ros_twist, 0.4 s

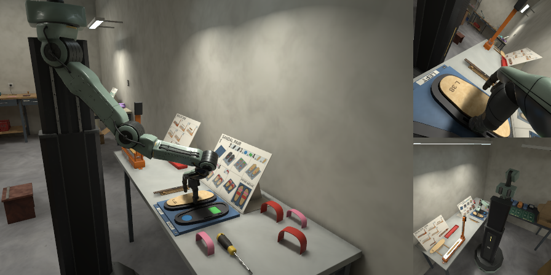R 274 458 51, -10 2 -99, -99 2 10, 55, tips 19 8 149, 20 110 150, 8 54 75, -14 51 67. Base. Camera 1309 -55 644, -84 48 -26, 50 87 1

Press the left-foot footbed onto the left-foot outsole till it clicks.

twist: {linear: {x: 0.000, y: 0.000, z: 0.000}, angular: {x: 0.00, y: 0.00, z: 0.00}}
gripper: {position: 0.060}
thumb: {thumb_x: 0.000, thumb_y: -0.003, thumb_z: 0.000}
index: {index_x: 0.000, index_y: -0.005, index_z: 0.000}
middle: {middle_x: 0.000, middle_y: 0.000, middle_z: 0.000}
ring: {ring_x: -0.001, ring_y: 0.000, ring_z: 0.003}
cmd_vel: {linear: {x: 0.000, y: 0.000}, angular: {z: 0.000}}
